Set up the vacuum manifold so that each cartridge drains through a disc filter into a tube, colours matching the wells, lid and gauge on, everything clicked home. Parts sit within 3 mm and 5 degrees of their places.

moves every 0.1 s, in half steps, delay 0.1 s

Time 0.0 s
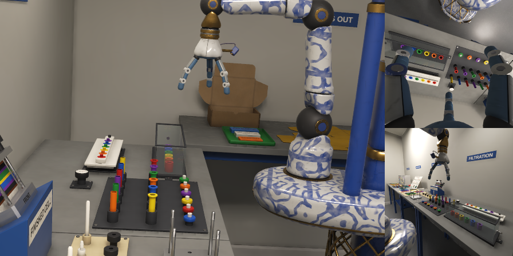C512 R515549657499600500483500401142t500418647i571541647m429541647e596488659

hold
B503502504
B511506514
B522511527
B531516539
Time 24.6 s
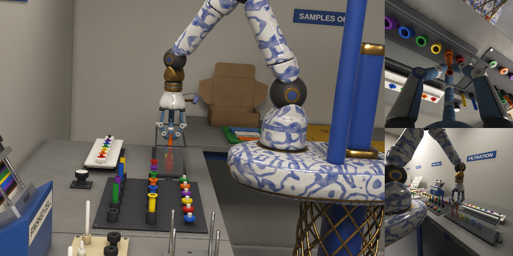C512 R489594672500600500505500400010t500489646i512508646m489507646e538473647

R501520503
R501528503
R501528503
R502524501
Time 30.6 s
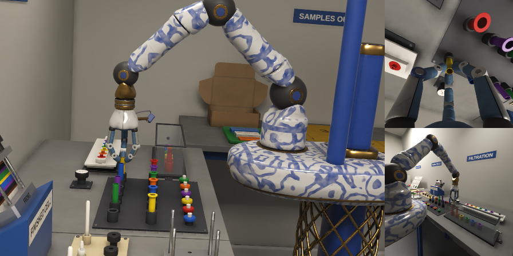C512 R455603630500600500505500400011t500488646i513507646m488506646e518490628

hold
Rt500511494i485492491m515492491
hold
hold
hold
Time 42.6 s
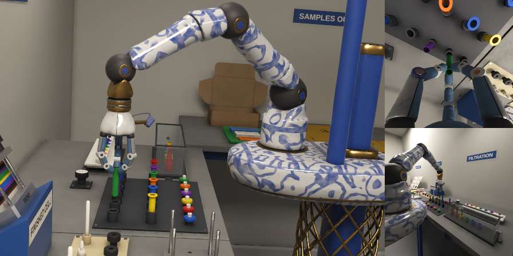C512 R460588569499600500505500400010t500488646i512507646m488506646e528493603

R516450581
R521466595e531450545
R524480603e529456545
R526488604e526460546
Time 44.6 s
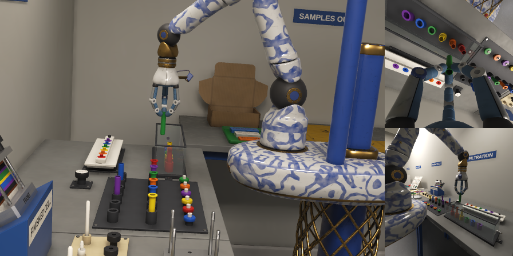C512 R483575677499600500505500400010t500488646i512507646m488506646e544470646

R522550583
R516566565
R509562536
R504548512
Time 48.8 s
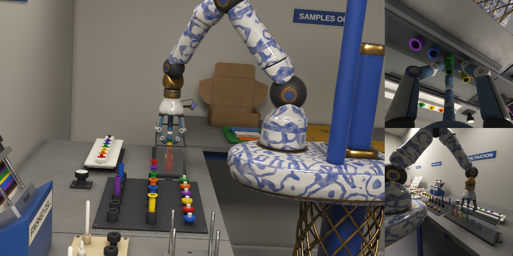C512 R488602694500600500505500400023t500480646i516510646m484510646e527481655

R500480500t500499500m494501501
R500462500i505502501m495501501
R496448490t500499500i503501500m496502500
R487444469i500499500m501501500
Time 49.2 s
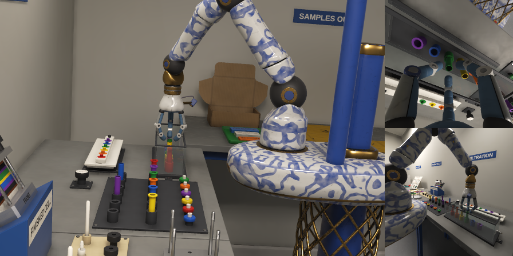C512 R488596694500600500505500400032t500478646i522513647m478511647e532477653

R476454442i498499499
R467472419
R460488403m502499500e503496456
R460500399i499500500e493502454
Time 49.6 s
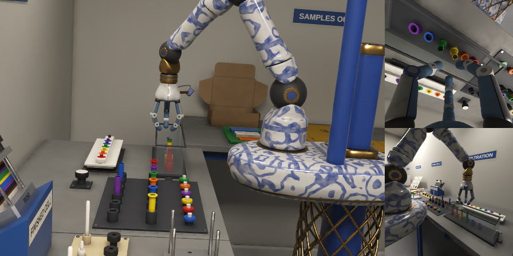C512 R482588680500600500505500400031t500477646i521512646m479512647e535475645

R460506399e490506457
R459510401e487510460
R457510400e487512460
R458510398e485516459
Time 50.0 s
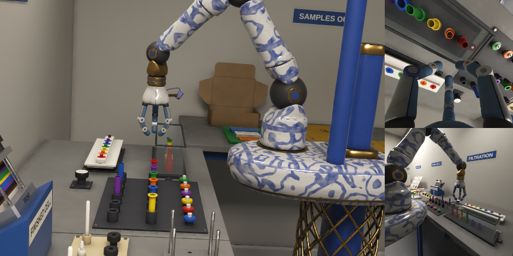C512 R474589658501600500505500400030t500477646i520512646m480511647e532477636

R460508399499500502500e485518457
R460508399
R460510399
R459512401
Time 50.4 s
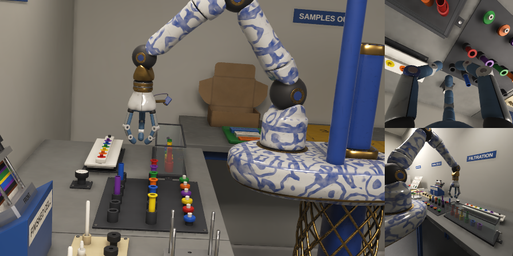C512 R465591636500600500505500400030t500477646i520512646m480511647e529481626

R461518406
R467530414
R475540440
R487544469
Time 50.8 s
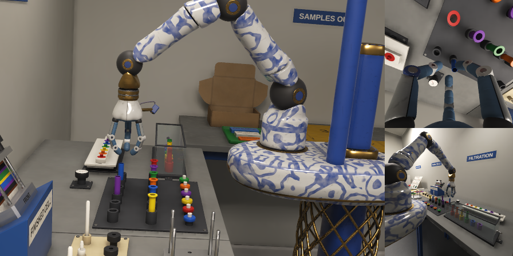C512 R457596616500600501505501400030t500477646i520512646m480511647e523489618

R497534492
R500520500
R500508500e499504493
hold
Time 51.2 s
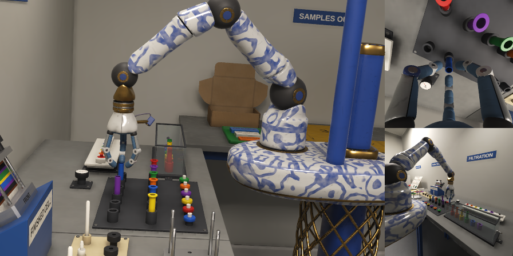C512 R456603614500600500505500400030t500477646i520512646m480511647e521492617

R502502501
hold
R499500502
hold
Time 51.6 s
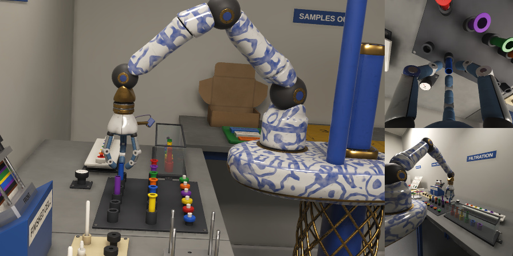C512 R456603614500600500505500400030t500477646i520512646m480511647e521492617

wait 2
Rt500505500i496497500m505497499
Rt500511500i491494500
Rt500507500m505497500
Rt500505500i495497500m504498500
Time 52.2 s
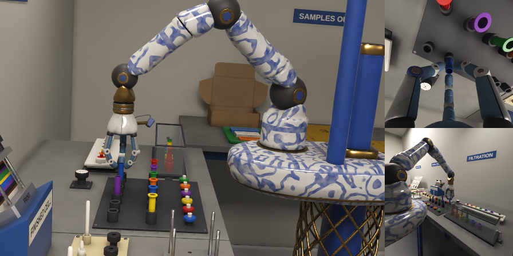C512 R456603614500600500505500400016t500485647i514508647m485509646e521492617

Rt500502500i497499500m504498500
Rt500502499i497498498m503498498
Rt500507496i490495494m508495495
Rt500511494i485491490m514492491
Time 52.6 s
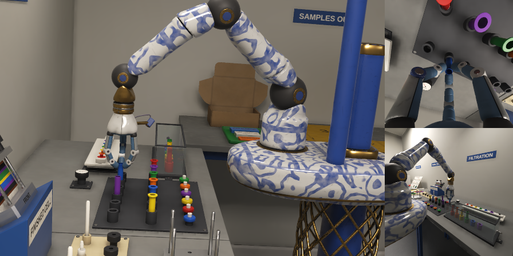C512 R456603614500600500505500400012t500486646i511506646m487508646e521492617

Rt500512494i485491491m515492491
hold
Rt500507496i490495495m509495495
Rt500507497
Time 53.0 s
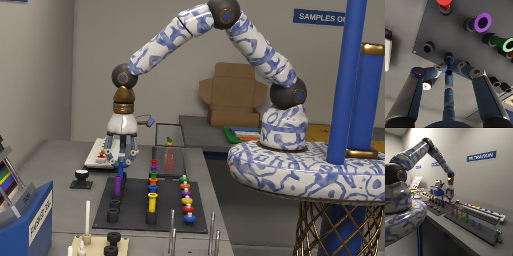C512 R456603614500600500505500400010t500487646i511506646m487507645e521492617

hold
hold
hold
hold
R500480500
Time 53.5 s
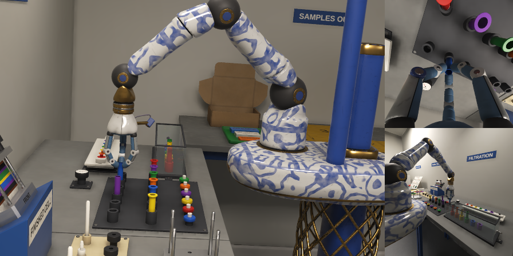C512 R456603614500600500505500400011t500487646i511506646m487507645e521492617

R500458500
R500432500
R502414505
R510414528t500508496i489494494m510494495
